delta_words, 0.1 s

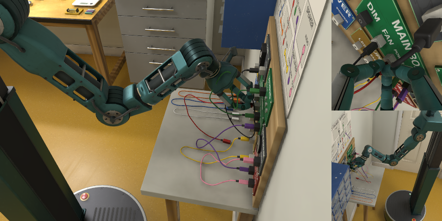R 204 567 612, 71 68 -16, 14 -36 -92, 1, tips 0 -12 152, -1 -1 146, -11 6 152. Camera 746, -4 69 72, 100 6 0

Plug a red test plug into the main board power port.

R right 12 down 3 near 4 tipaway 0 open 3t500518490i491495493m523487485
